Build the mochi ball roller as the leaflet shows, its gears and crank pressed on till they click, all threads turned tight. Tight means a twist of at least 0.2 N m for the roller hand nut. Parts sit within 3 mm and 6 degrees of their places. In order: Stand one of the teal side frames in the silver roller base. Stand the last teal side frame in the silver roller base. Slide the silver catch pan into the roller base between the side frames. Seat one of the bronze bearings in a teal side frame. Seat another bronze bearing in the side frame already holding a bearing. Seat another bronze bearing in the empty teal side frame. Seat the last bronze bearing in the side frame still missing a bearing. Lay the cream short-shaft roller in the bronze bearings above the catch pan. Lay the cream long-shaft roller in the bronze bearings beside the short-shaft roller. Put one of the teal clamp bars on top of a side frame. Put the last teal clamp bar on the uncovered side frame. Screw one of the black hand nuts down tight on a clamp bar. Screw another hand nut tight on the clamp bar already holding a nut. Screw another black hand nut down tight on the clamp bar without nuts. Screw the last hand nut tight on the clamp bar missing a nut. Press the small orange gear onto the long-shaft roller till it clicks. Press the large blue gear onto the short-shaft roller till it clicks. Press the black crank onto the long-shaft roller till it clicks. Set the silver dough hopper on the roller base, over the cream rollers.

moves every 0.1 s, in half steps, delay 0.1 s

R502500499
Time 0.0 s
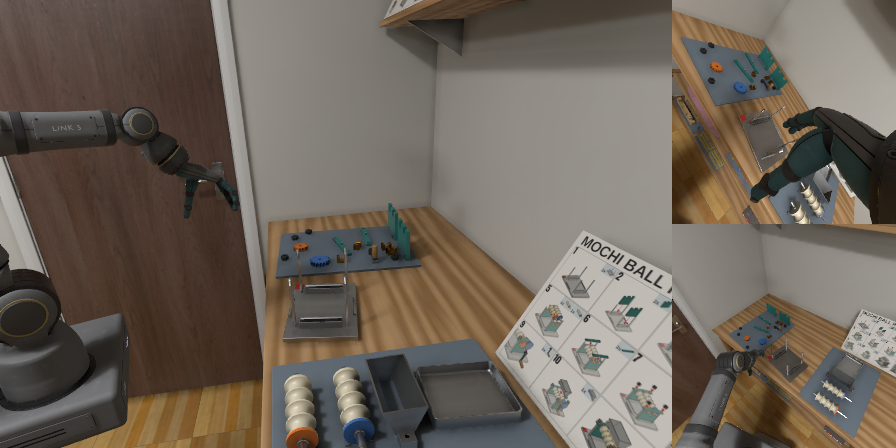C521 R429566451500600500590500543081t513490603i520589604m505590605e350521383

hold
Ri501500500
Rm501500500
Ri502500500m502500500
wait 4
R504500500i500499500
R518504503501500497500t500506501i500491501m500494500
R536510507503500494500t500511501i500486501m500488500
R565522513504502491500t500512501i500487501m500488500
R589532518506502490500t500512500i500488500m500488500
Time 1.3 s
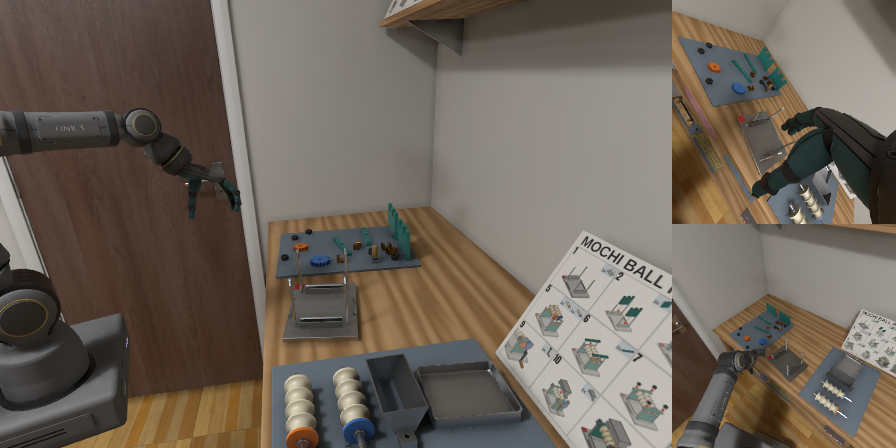C521 R433567452502600501590498543069t513498605i520578605m505581605e353521385

R605546522504502491500t500511500i500489500m500488500
R608558523503502494500t500512500i500490500m500488500
R602576520502502499500t500512500i500495500m500488500
R591588517499502503500t500505500i500495500m500495500
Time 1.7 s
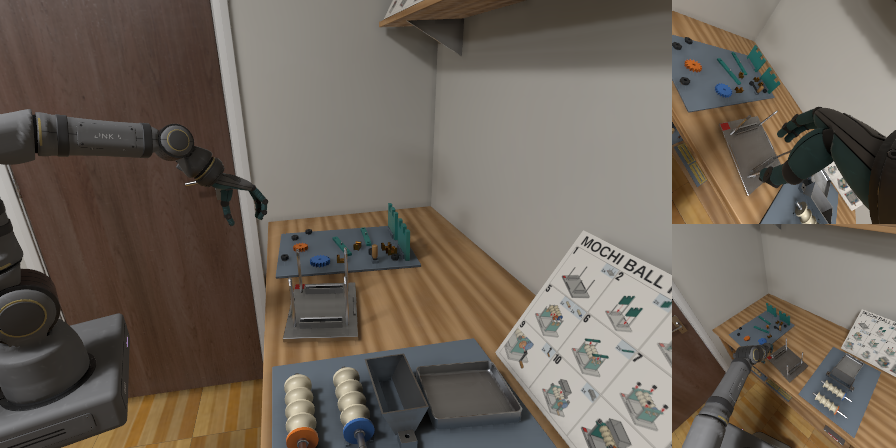C521 R451576455507600503591493541042t513511605i520565606m505567605e366520395

R581586516t500503500m500496500
R572574514t500499500i500499500m500499500
R559552510t500510499i500495499m500494499
R546530508t500502500i500499500m500499500
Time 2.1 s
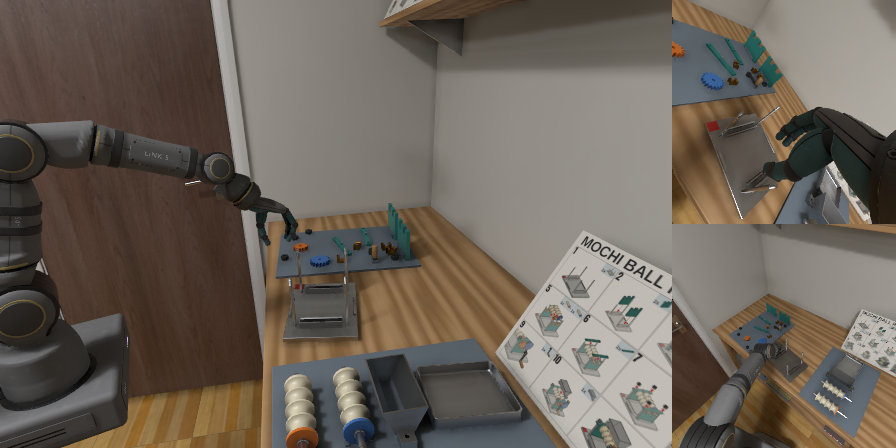C521 R465590458505600502591495541034t513515605i520561606m505561605e378522404

R526512506t500507499i500496499m500496499
Rt500498500i500502500m500502500
R502500499500500500500
hold
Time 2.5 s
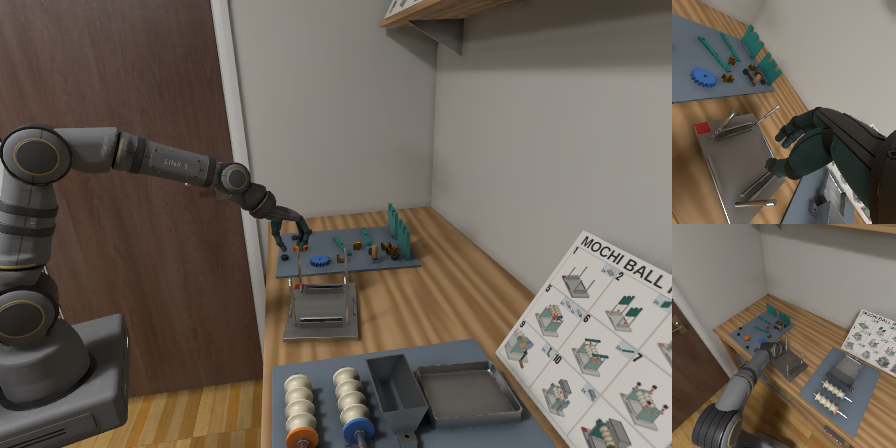C521 R470593459505600502591494541026t513520604i520559605m505559605e381524406

R502500499
hold
B502504498
B506510496
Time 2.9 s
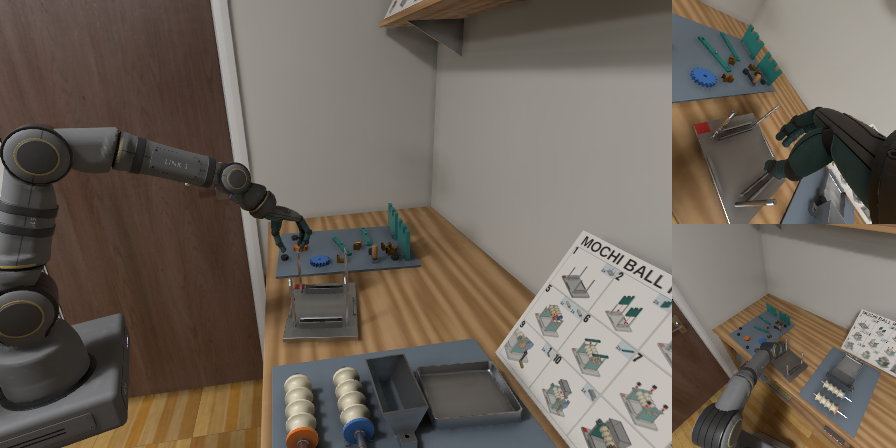C521 R470593459505600502591495541030t513518604i520561605m505561605e381524406

B511517493
B516524489
B521531486
B525537484
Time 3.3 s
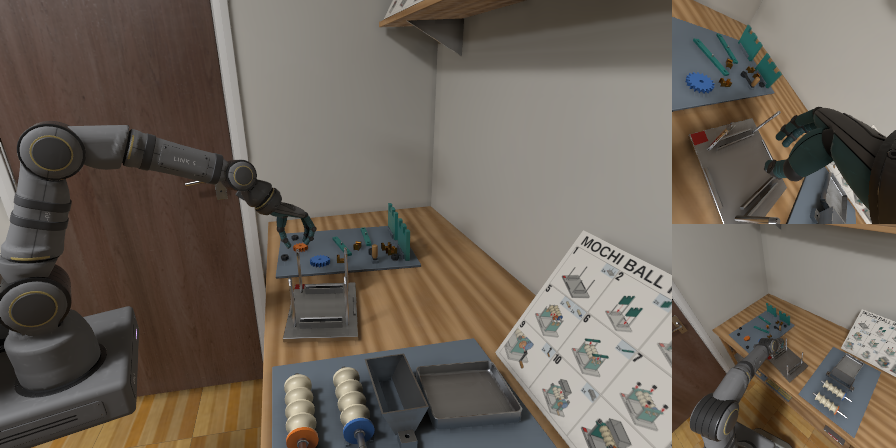C521 R474593467505600502592494538030t513518604i520561605m505561605e384524417

B528543482
B531548479
B534552477
B537555476
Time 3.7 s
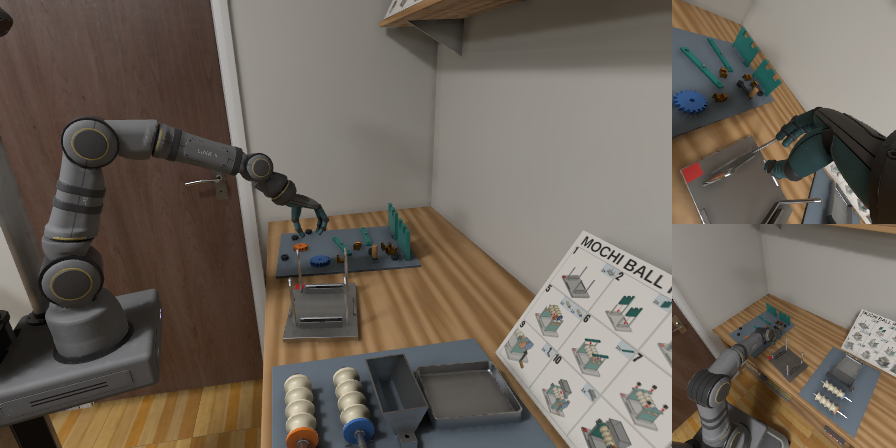C521 R482593483505600502595495532030t513518604i520561605m505561605e389524438

B538557475
B539558474
B540559474
B540560474
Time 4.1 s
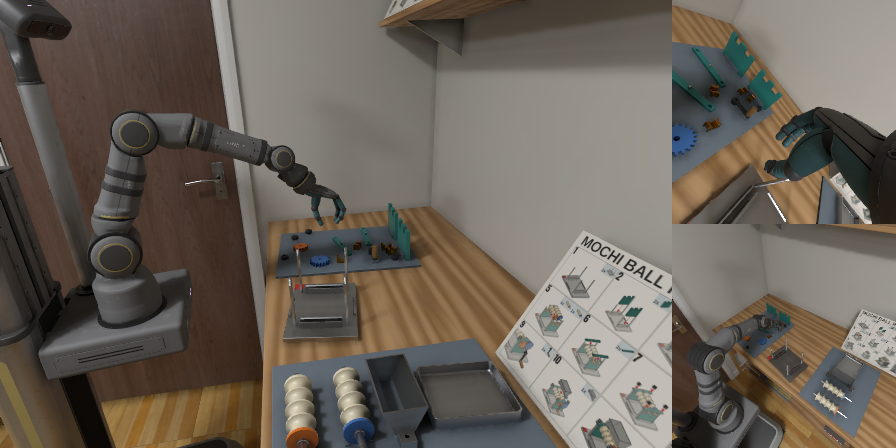C521 R494593502505600501597495525030t513518604i520561605m505561605e398524464

B539559474
B538557475
B536554476
R501500497 B533550478
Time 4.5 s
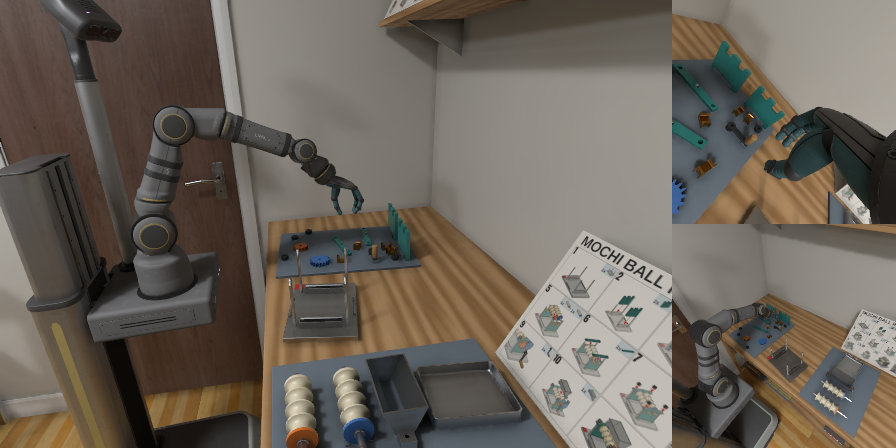C521 R507593520505600501598495518030t513518604i520561605m505561605e408524490

B530545480
B527540482
B523535484
B519529487
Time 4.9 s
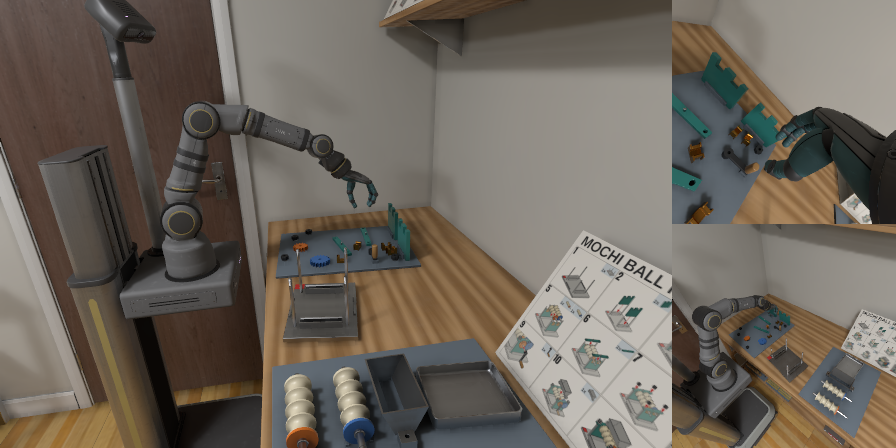C521 R517593532505600500599495512030t513518604i520561605m505561605e417524507

B514522490
B510515494
B505508497
hold
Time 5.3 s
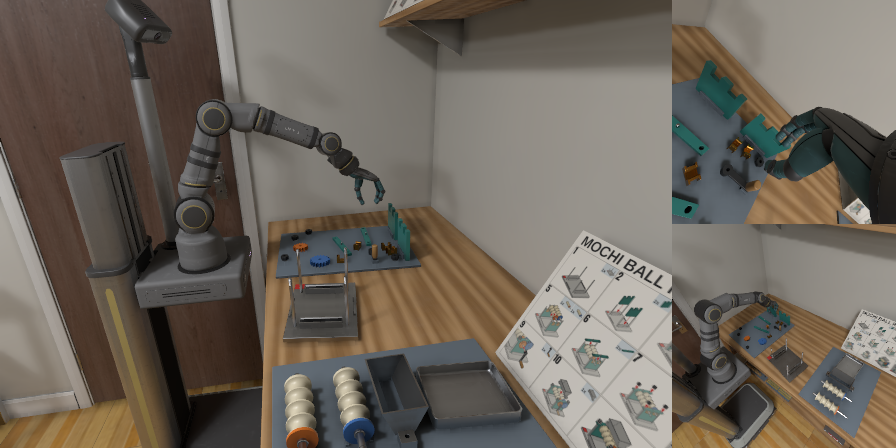C521 R522593537505600500599495510030t513518604i520561605m505561605e420524514

hold
hold
hold
R512488500501500497500
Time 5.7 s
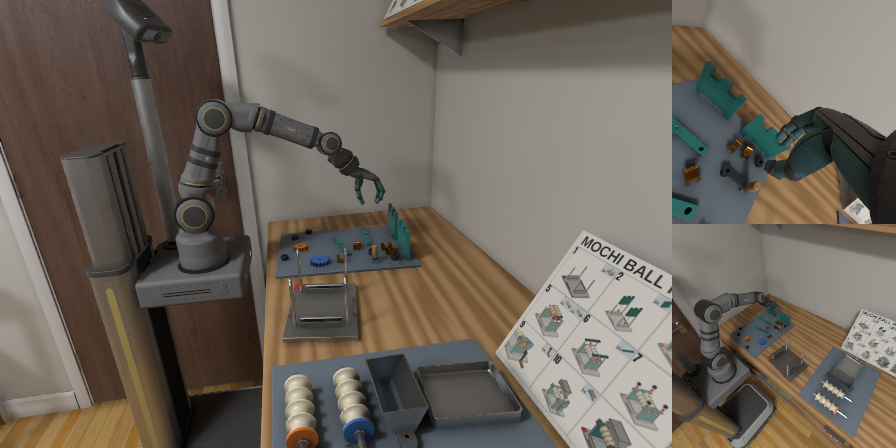C521 R521593537505600500599495510030t513518604i520561605m505561605e420524514

R527476498500502496500
R558480497500502493500
R582498494501502490500
R596528495
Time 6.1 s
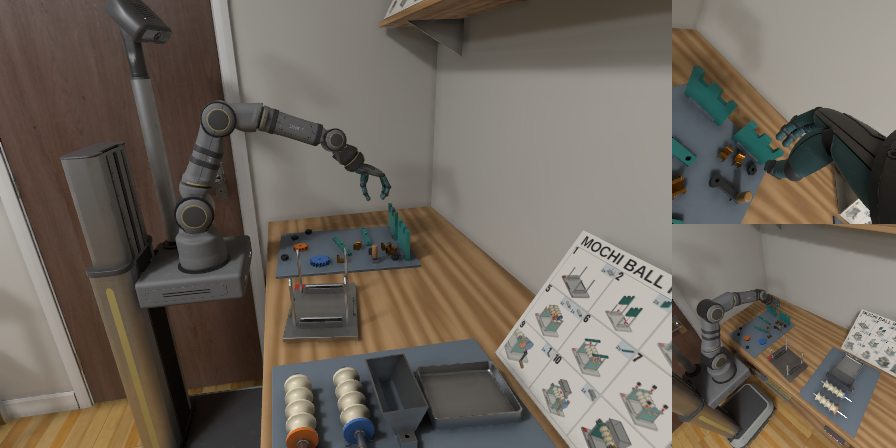C521 R530590536509600500599491509030t513518604i520561605m505561605e426526515

R592554495
R579572496502502499500
R562578499
R541566499
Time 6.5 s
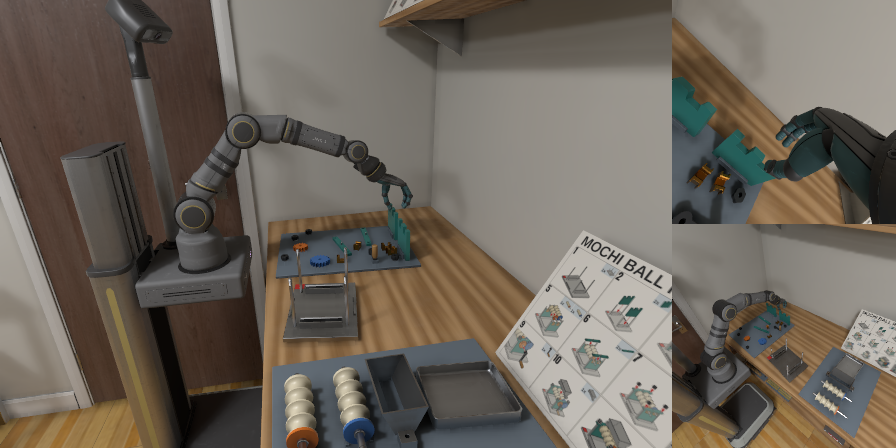C521 R545601536510599501599490508030t513518604i520561605m505561605e440535517

R523550500
R511526498
hold
hold
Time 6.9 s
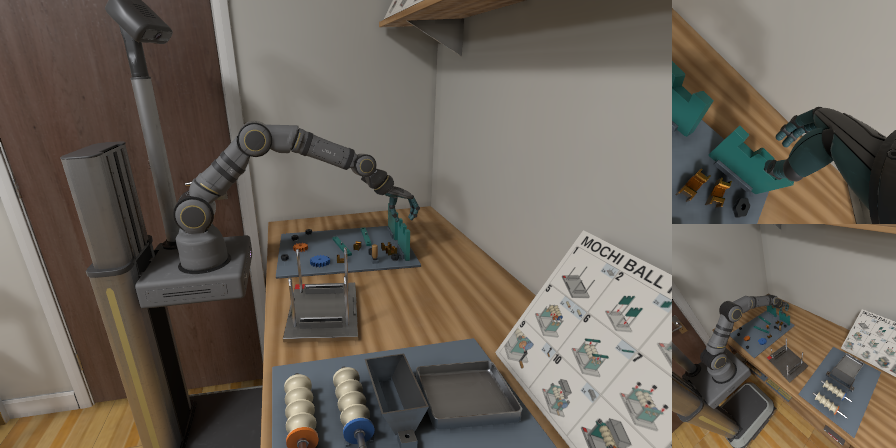C521 R548608536510599501599489508030t513518604i520561605m505561605e444539518

hold
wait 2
R500516500
R500534500
R500546500
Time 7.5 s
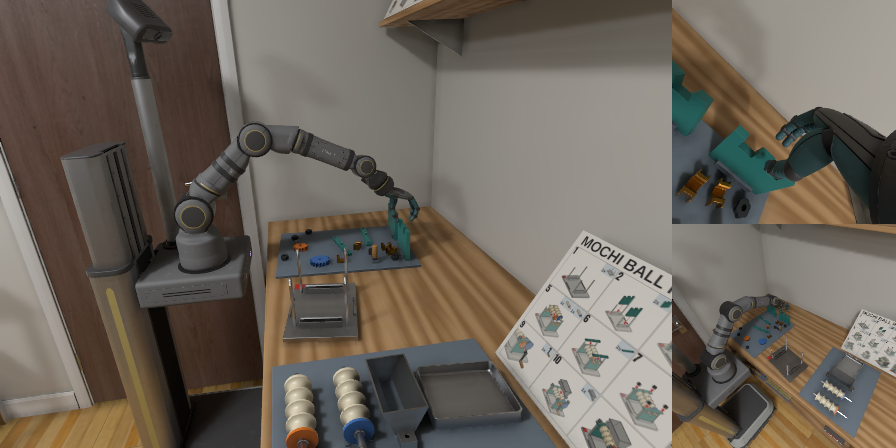C521 R548610536511599501599489508030t513518604i520561605m505561605e445540518

R499544498
R499534498
R499524498
hold
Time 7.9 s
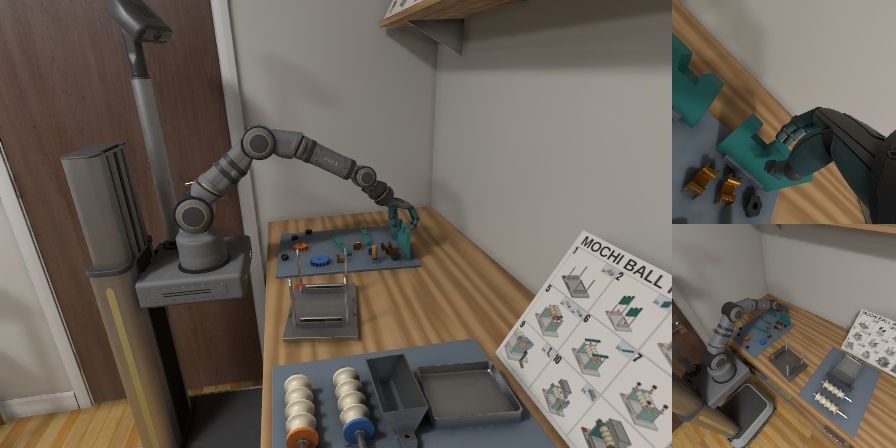C521 R548617536511599501599489508030t513518604i520561605m505561605e446542519

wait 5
R501498497
hold
hold
hold
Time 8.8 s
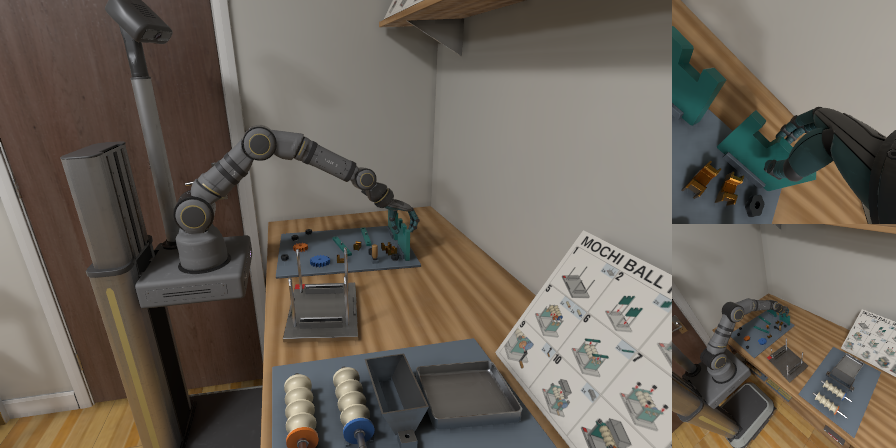C521 R548618536511599501599489508030t513518604i520561605m505561605e446542518

Rt500503500i500498500m500498500
R500500500t500505500i500496500m500496500
Ri500496500m500496500
Rt500504500i500496500m500496500
Rt500504500i500496500m500496500
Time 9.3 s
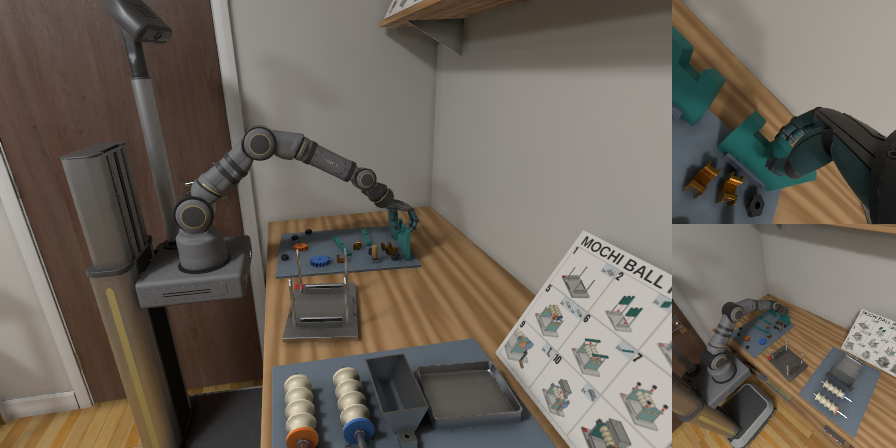C521 R548618536511599501599489508021t513523604i520557605m505557605e446542519

Ri500496500m500496500
Rt500503500i500495500m500496500
Rt500504500i500495500m500496500
Ri500495500m500496500
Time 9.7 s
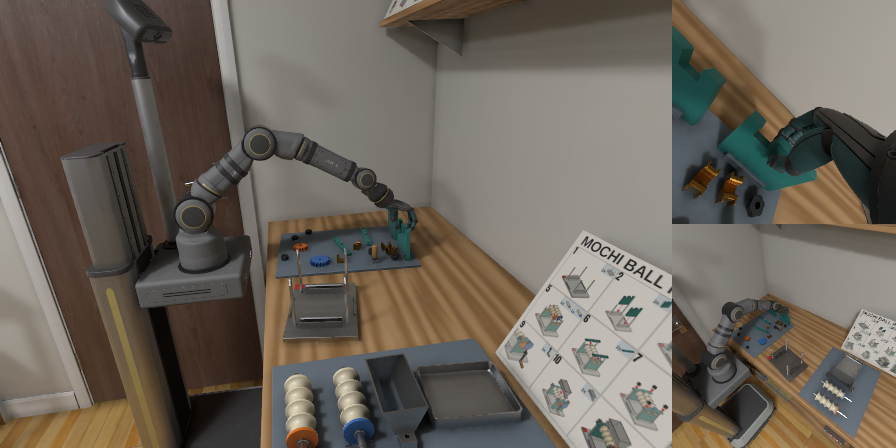C521 R548618536511599501599489508012t513527604i520551605m505552605e446542519

Rt500504500i500495500m500495500
Rt500499500i500500499m500495500
Rt500503499i500498499m500499499
R500500500t501510497i499496499m500498498
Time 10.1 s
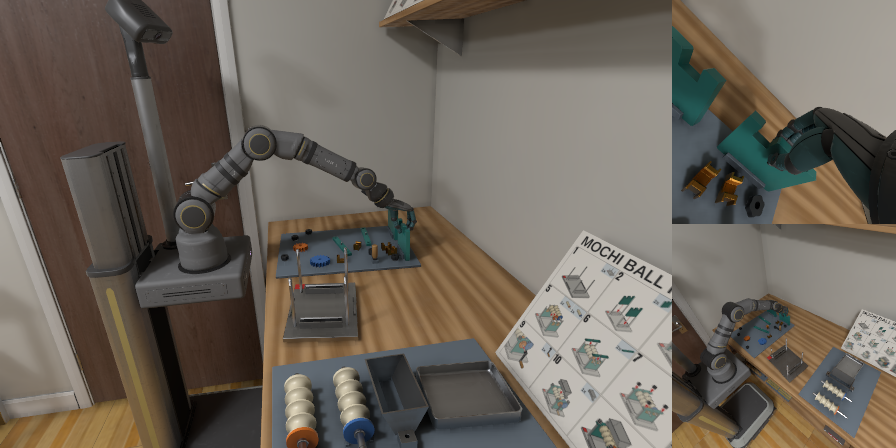C521 R548618536511599501599489508010t513526605i520549605m505548606e446542519

Rt501517494i499493498m500495497
Rt501517494i498492497m500493497
Ri498491497
Rm499493497
Ri499492497
Rt502516494
hold
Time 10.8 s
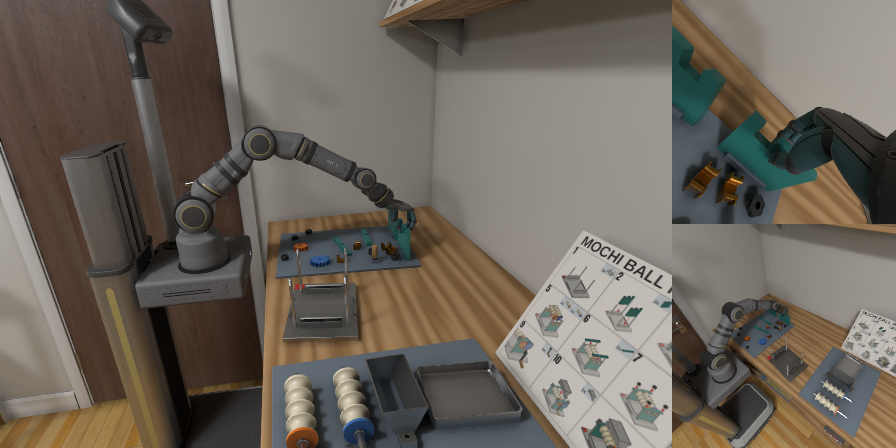C521 R548618536511599501599489508007t513529604i520548605m505549605e446542519

hold
R499480498
R499460498
R494434494501508502500
R486416487499520503500
R471404473499532505500
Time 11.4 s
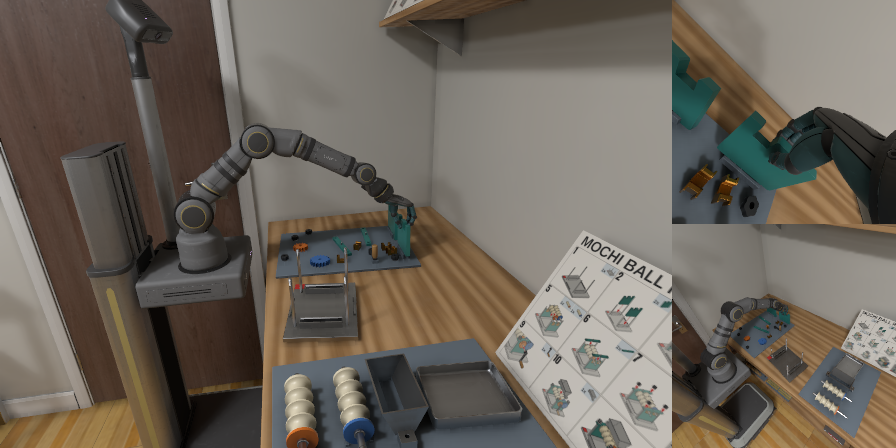C521 R547611535510599501599490505007t513529604i520548605m505549605e443539519

R455400459500542507500
R441406442502548511500
R431414432503550512500
R426424423503552512500
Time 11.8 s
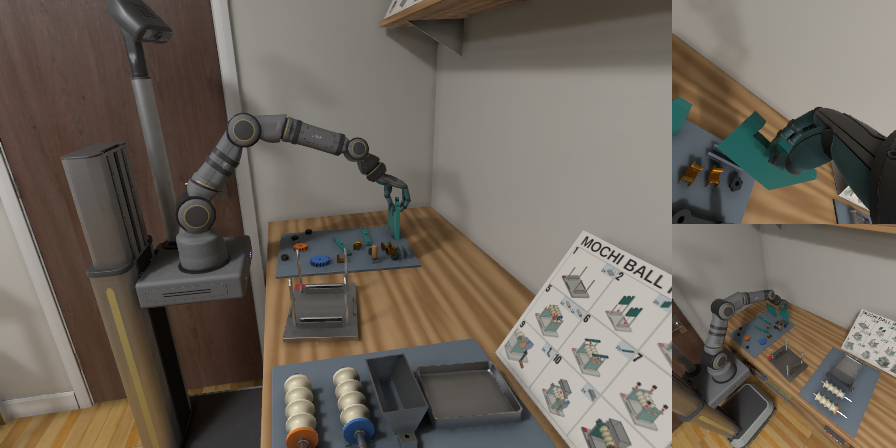C521 R539594528505600499598495480007t513529604i520548605m505549605e432531521

R421434419503552510500
R419444415502554508500
R415452413501554506500
R413460414499554503500
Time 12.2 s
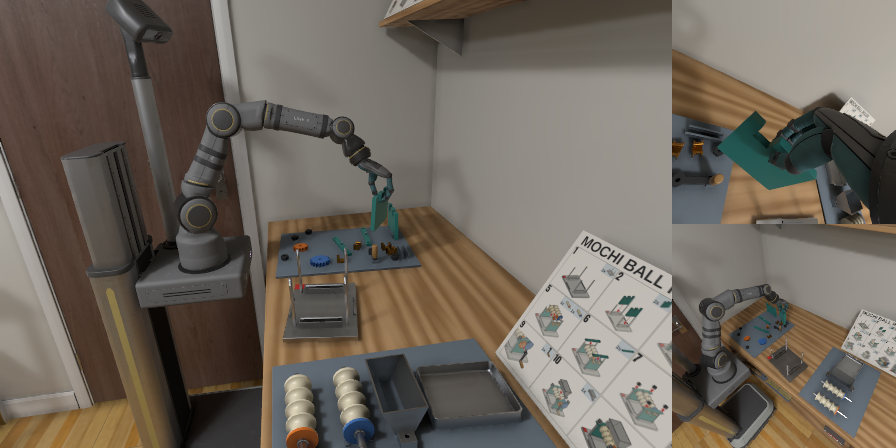C521 R524583514500600501586500449007t513529604i520548605m505549605e421524517

R412468415498554501500
R413478416496554498500
R414486418494554497500
R413496421491556496500
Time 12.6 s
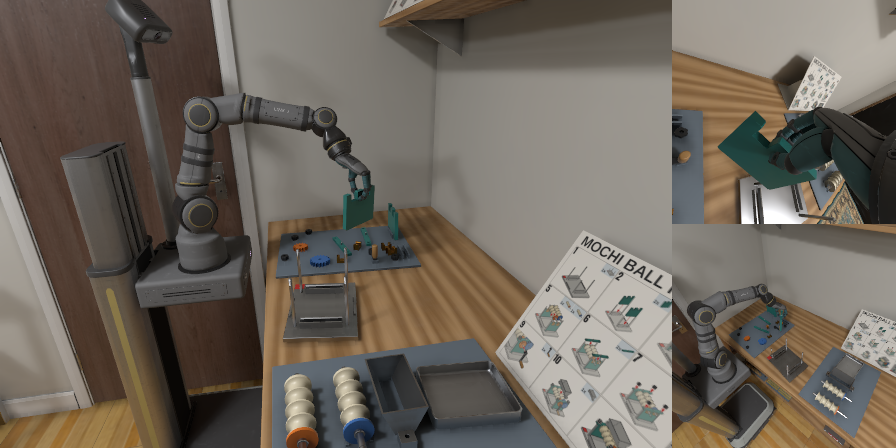C521 R508577499501600500565499424007t513529604i520548605m505549605e409520511

R414504427489558497500
R419514436489558497500
R430520446489558497500
R448520461490550499500
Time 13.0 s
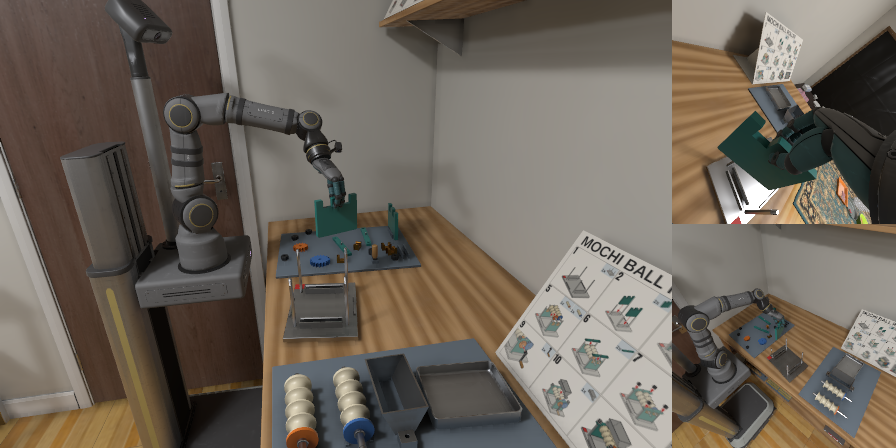C521 R493579486503600494534493406007t513529604i520548605m505549605e403520506

R468518477494538501500
R485512490497522502500
hold
hold
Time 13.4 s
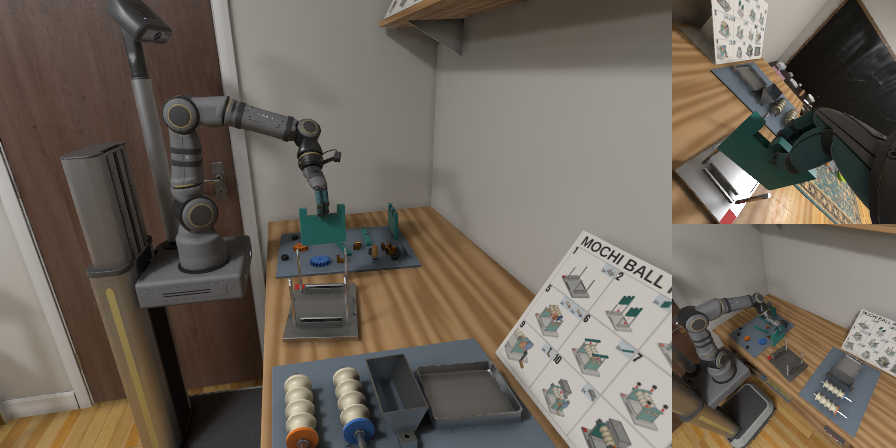C521 R487582482502599490513490401007t513529604i520548605m505549605e404520507

R499498498
hold
R499498498500502500500
R500500500502504499500
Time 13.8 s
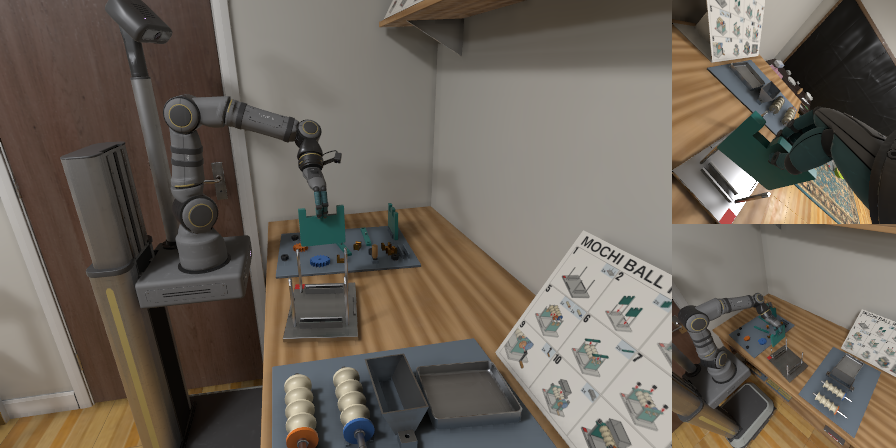C521 R487582482501599490513489401007t513529604i520548605m505549605e404520507

R498504501
R498512501502504499500
R497520499
R499530498
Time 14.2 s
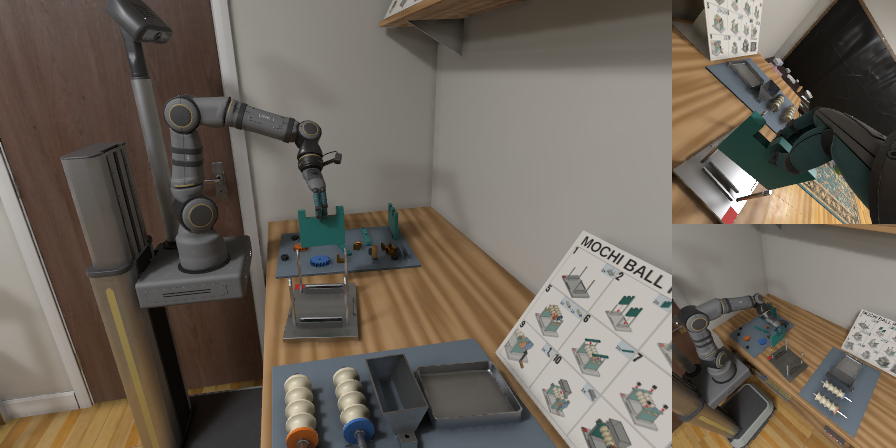C521 R486584482502600490510490401007t513529604i520548605m505549605e405520507

R502540499
R502546499
R500550500
R497548499
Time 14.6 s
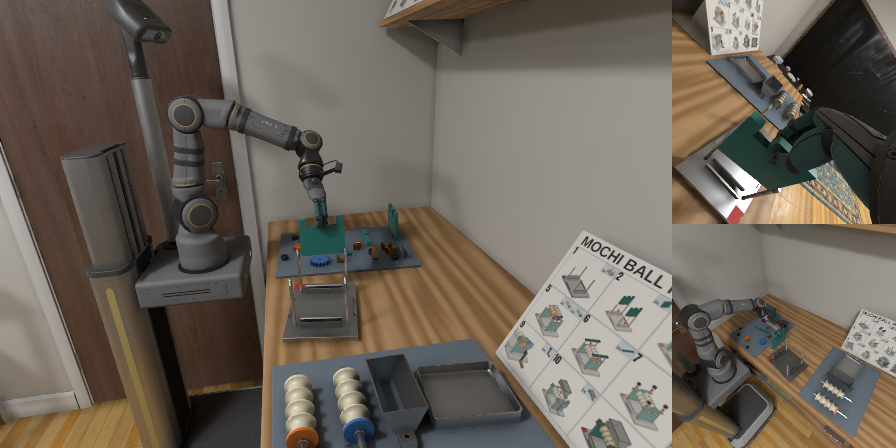C521 R486591482502600490510490401007t513529604i520548605m505549605e407520509

R493544500
R493538500t503516494
R493536500
R497534495500508500500
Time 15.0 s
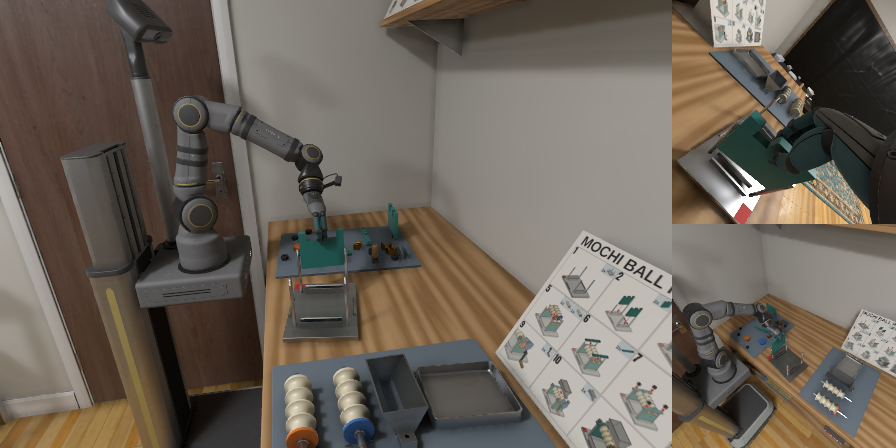C521 R485600482502600490510490401007t513529604i520548605m505549605e409520510

R499532491500516500500
R500530488500520500500
R500528488500520500500
R500526493
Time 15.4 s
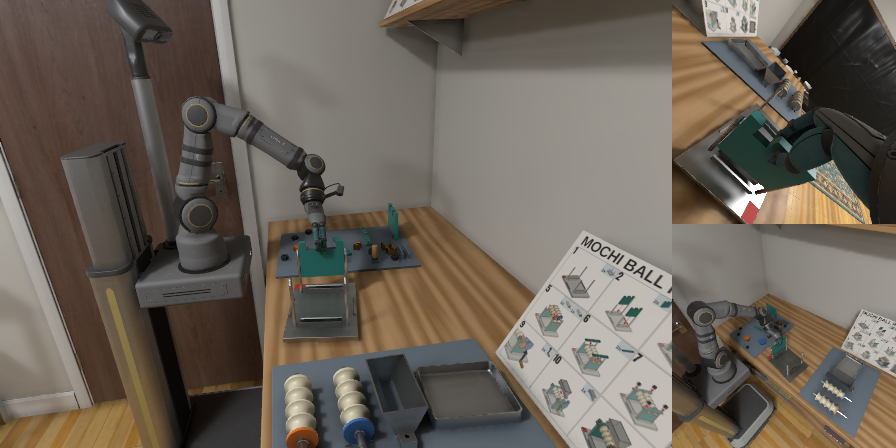C521 R485606481501600490501490400007t514529604i520549605m505549605e415522514

R502524496
R503518501
R503514501
hold
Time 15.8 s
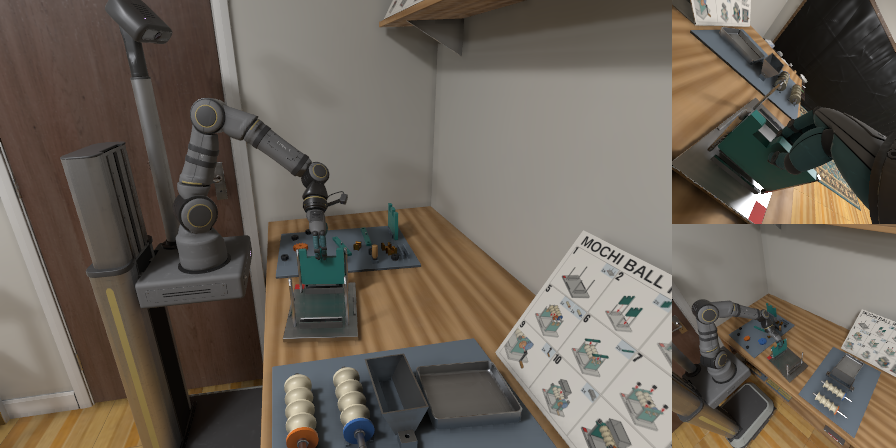C521 R485610480500599490497490401007t514529604i520549605m505549605e418523515

hold
hold
hold
R501498497502498499500
R499498498502494499500
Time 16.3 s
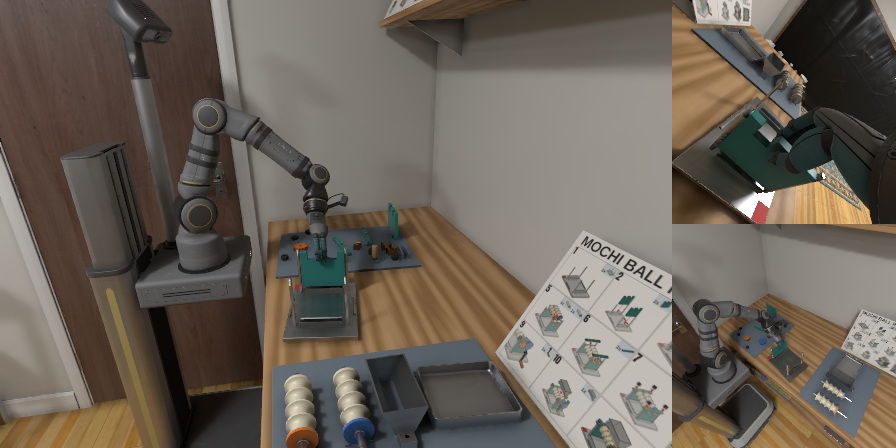C521 R485611480501600490497490401007t514529604i520549605m505549605e418523515

R499502498t501515495i498491497m500493496
R500506500500496500500
R502510499
R502510499
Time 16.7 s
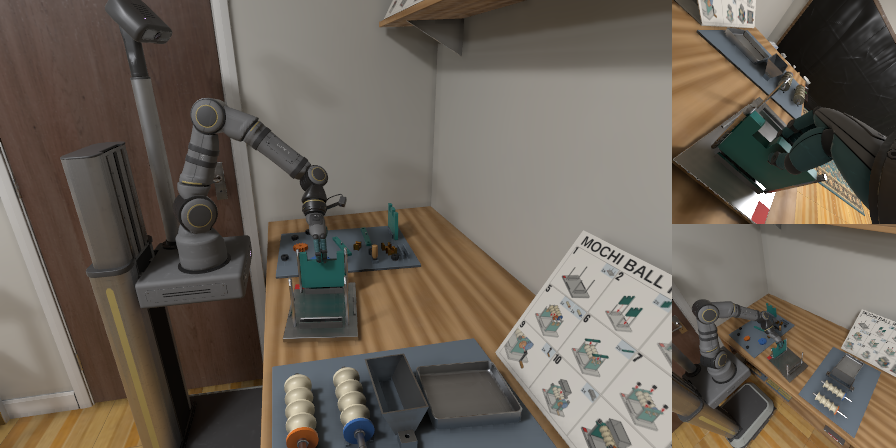C521 R485613480501600491500491400007t513528604i520548605m506548604e418523515

R500510500
R502498499
hold
hold
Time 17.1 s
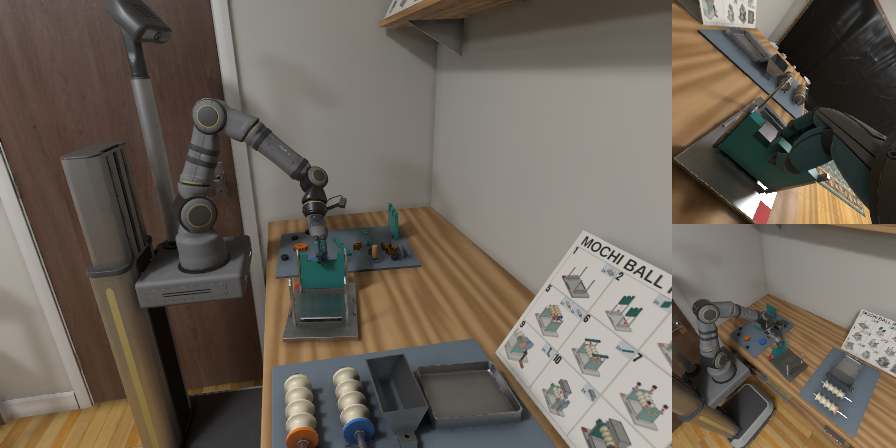C521 R485613480501600491500491400007t513528604i520548605m506548604e418523515

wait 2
Rt502517494i498493497m499494498
hold
R500494500
R499490498
R499488498
